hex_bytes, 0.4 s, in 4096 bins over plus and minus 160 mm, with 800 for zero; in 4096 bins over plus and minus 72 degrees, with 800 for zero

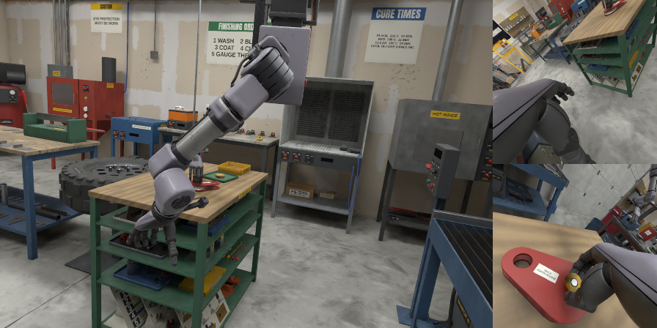R -227 485 1708, 0 100 1, 36 1 -93, 30, tips 14 26 124, 23 71 125, 5 71 125, -13 68 122, -33 68 109. L -184 415 751, 6 100 -1, 67 -4 -74, 96, tips 15 20 118, 27 -113 120, 5 -115 121, -17 -114 117, -41 -110 98. Base. Camera 536, 2 21 98, 100 -9 0

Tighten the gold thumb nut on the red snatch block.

8037F8806809800D50D9B80A8267E87F97D07F38007EC7F280080080080080080080080080080080080000B800800800800800800800800800800800800800800800800800800
